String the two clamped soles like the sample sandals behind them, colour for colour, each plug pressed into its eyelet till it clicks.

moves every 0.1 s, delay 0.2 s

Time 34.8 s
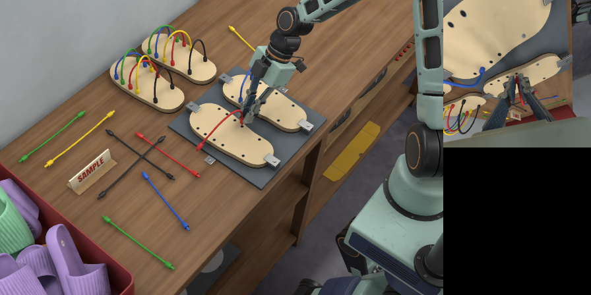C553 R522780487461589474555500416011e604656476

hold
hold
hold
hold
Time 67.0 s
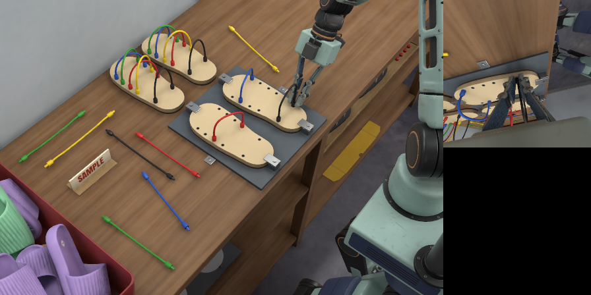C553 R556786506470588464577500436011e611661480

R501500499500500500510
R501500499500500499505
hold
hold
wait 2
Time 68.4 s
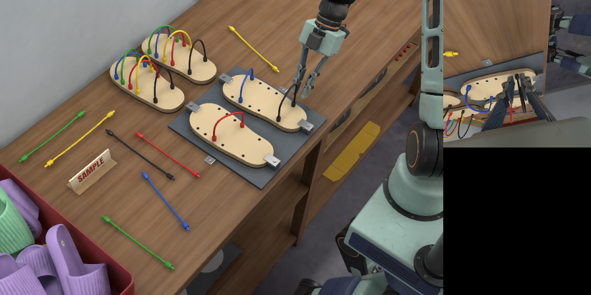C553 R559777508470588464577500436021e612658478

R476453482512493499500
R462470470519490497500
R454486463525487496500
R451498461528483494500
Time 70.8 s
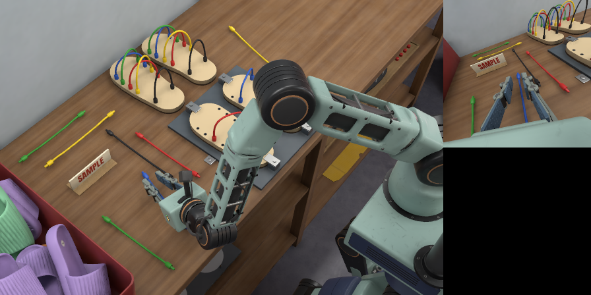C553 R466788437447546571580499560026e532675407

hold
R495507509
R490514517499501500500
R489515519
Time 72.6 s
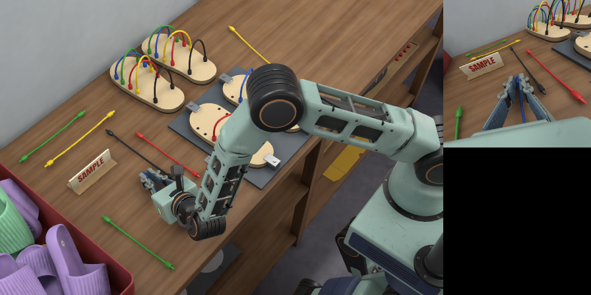C553 R461795445448547571581500559011e529681411

R520472505486502489500
R527477511477505482500e541445538
R527483512472508481500e541455544
R523489512472511482500e532474544
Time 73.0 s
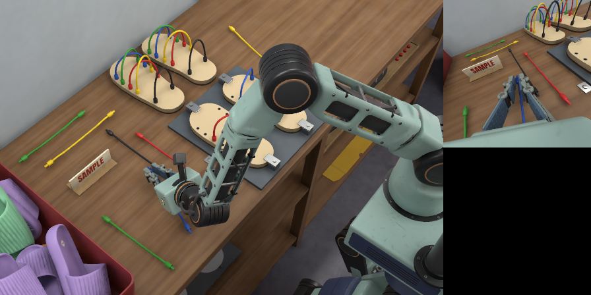C553 R466787445452557567581500558011e536669415

R519492514472516484500e524492548
R517492516471519486500e520504555
R518491519470522488500
R517491521469524490500
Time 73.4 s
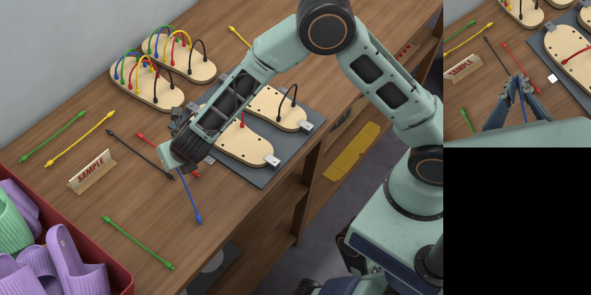C553 R476780450480588542589499545011e550656434

R517489524470527494500
R518488528474530497500
R520485531483534500500
R521483534492538501500
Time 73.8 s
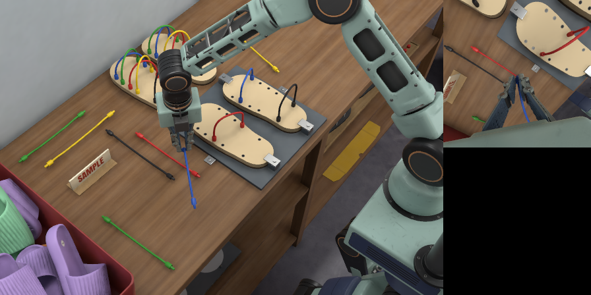C553 R483775459501600502599499512011e558662457

R522483535498540500500
R523486537500540500500
R529492539500536500500
R534499541499531501500
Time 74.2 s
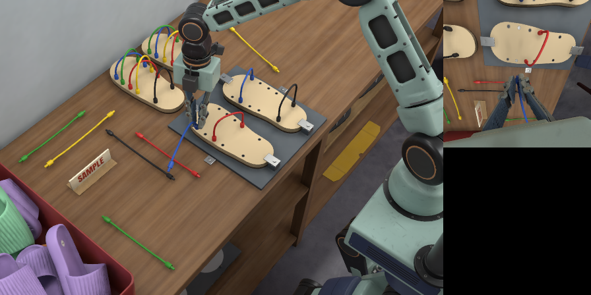C553 R492768474496599487591498458011e570658465

R534511536493519508500
R531520530488508516500
R523524520487502519500
R514525512489501516500
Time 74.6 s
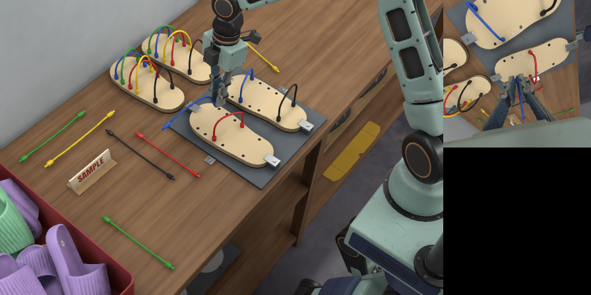C553 R505768490486598486564498423011e582654467

R505521505494500510500
R502516502
R501508500500500501500
hold
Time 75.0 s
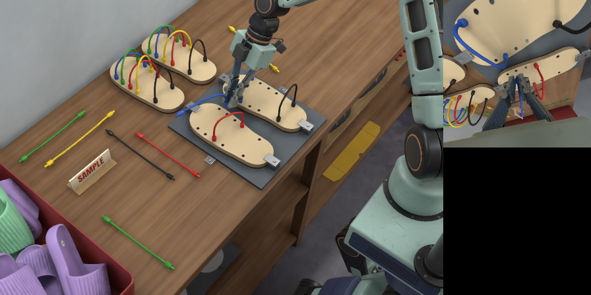C553 R512778497463589472562501422011e599664482

R500500500
hold
hold
hold
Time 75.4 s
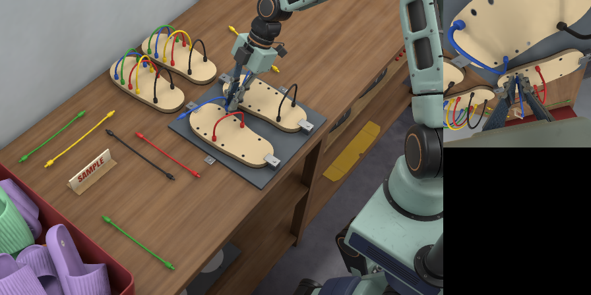C553 R512780497463588472562502422011e599666483

hold
hold
hold
hold
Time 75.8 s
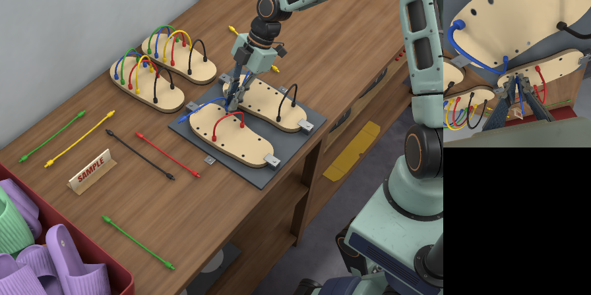C553 R512780497463589472562502422011e599666483

hold
hold
hold
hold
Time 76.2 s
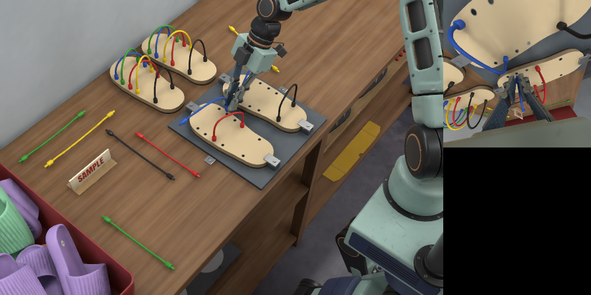C553 R512780497463589472562502422011e599666483

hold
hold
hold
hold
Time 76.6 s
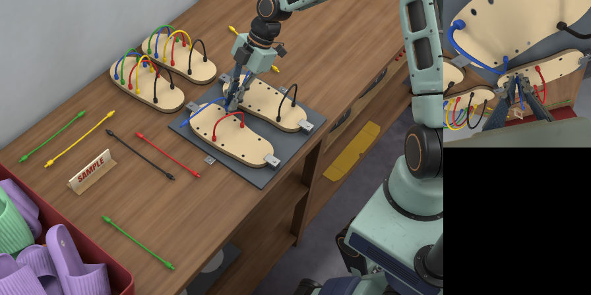C553 R512780497463589472562502422011e599666483

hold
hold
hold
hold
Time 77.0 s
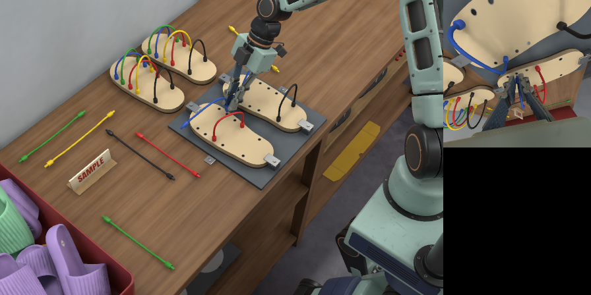C553 R512780497463589472562502422011e599666483

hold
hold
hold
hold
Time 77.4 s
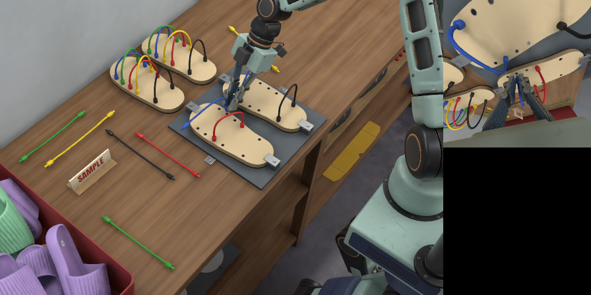C553 R512780497463589472562502422011e599666483

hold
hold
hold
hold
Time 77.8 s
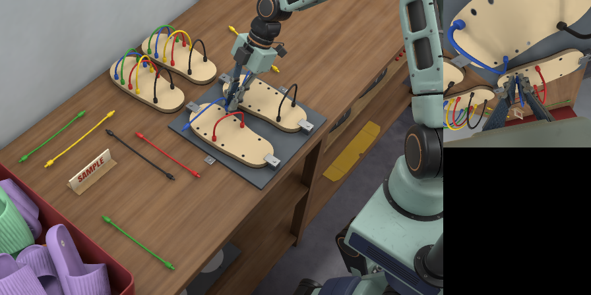C553 R512780497463589472562502422011e599666483

R500501500499500500500
R500503500
R500505500499500500500
R500505500
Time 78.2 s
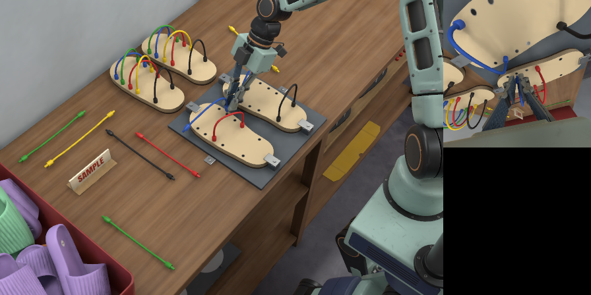C553 R512780497463588472562501422011e599666483

R500505500
R500505500
R500505500
R500505500
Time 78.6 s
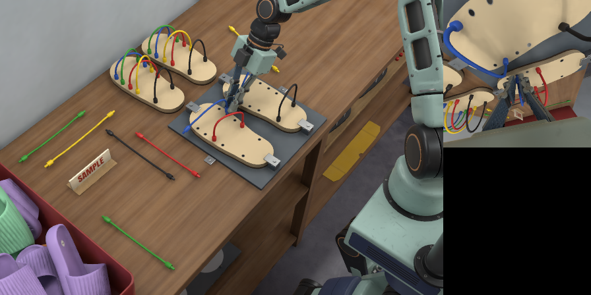C553 R512782497463588471562500422011e599667484

R501507500
R501507499
R501508499
R501510499
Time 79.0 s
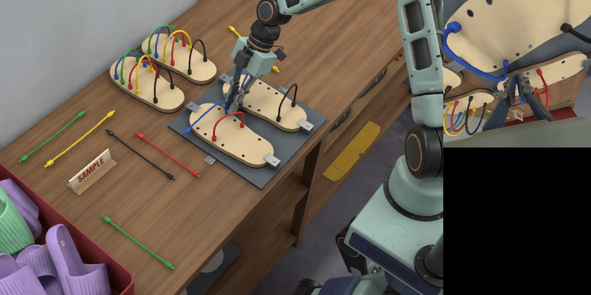C553 R512783497462588471562501422011e599668485

R501511499
R502511498
R502511498
R502514498
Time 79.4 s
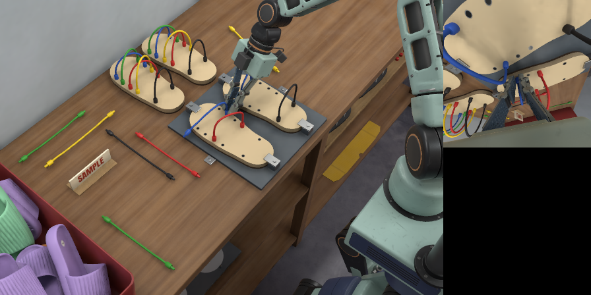C553 R512785497462588471562501422010e599669486

hold
R500500500500500499500
hold
hold
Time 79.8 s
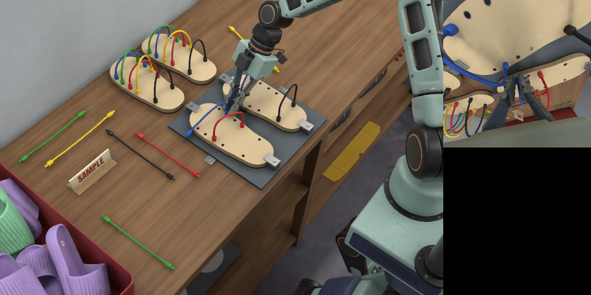C553 R512785497461587471562501421011e599670486

hold
hold
hold
hold
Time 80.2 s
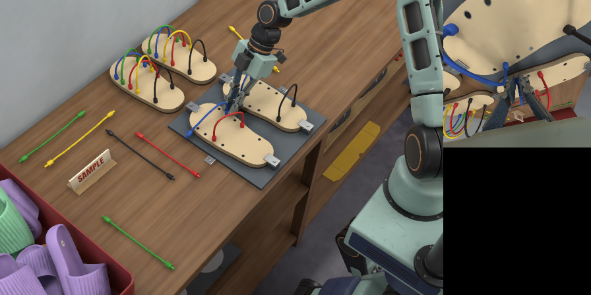C553 R512785497462588471562501422011e599669486

hold
R500499500500500500510
R500499499500500499505
hold
